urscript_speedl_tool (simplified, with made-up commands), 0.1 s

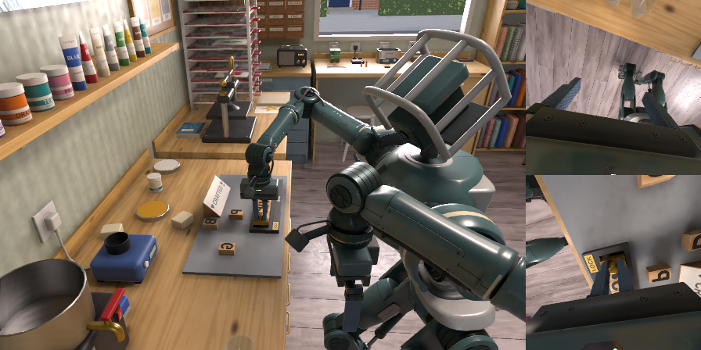R -23 658 952, 0 100 0, -99 0 11, 15. L 123 478 456, 0 100 0, 0 0 100, 110. Base. Camera 721, -1 48 88, 100 2 0

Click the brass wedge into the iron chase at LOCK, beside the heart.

right: speedl(in_tool([0.000, 0.001, 0.038, 0.00, 0.00, 0.00]), a=5)
right: rq_move(255)
left: speedl(in_tool([0.000, 0.000, 0.000, 0.00, 0.00, 0.00]), a=5)
left: rq_move(0)
set_base([0.000, 0.000, 0.00])
